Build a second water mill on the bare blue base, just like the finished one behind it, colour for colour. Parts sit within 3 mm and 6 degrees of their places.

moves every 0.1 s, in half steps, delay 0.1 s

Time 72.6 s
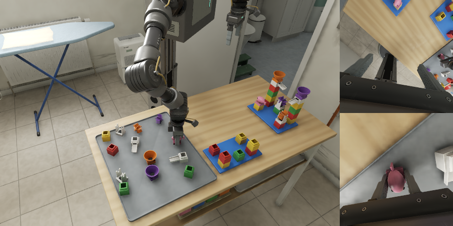C543 R514732451500600500507500400037e483615423 L582634534500600500447500415110e626539570

hold
hold
R504482500500502500500
R512462499500506500500
R533452500500520500500
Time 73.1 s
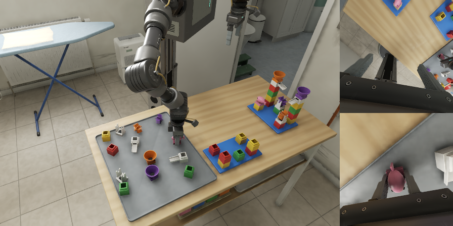C543 R514731451500600500508500400037e482615423 L582634533500600500447500415110e626539570

R555452502500538500500
R584456501500564500500e562492490
R603462499500588500500e584496492
R610468498500602500500
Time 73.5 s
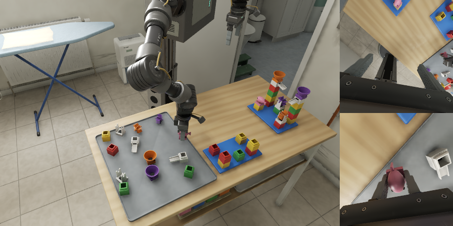C543 R524722451500600500483500401037e487611421 L582634534500600500447500415110e626539570

R605474500500608500500
R597478502500610500500
R592480502500612500500
R590482501500610500500e577504511
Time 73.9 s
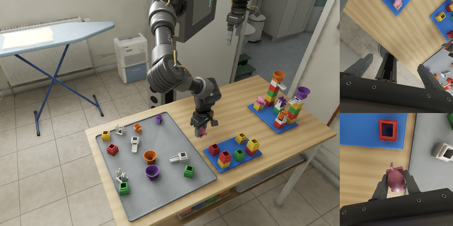C543 R545717451500600500423500437037e503612421 L583634533500600500447500415110e626539570

R589486499499608502500
R591488500499610502500
R593490501500610500500
R598490500498610499500
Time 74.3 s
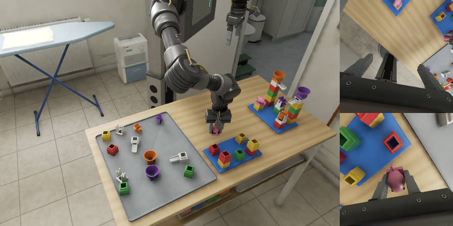C543 R563714451500600500400500507037e518613424 L582634533500600500447500415110e626539570

R602492500498608499500
R604496501500598500500e583510536
R599502501500584500500
R580506501498562499500
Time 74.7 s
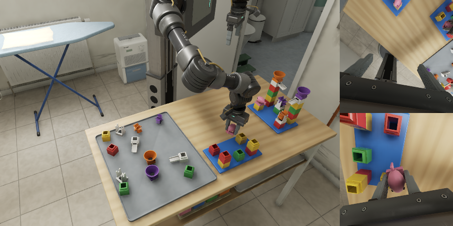C543 R582712451499600500429500571037e533616430 L582634533500600500447500415110e626539570

R553508501498538499500
R524506501499518497500
R507502499
hold
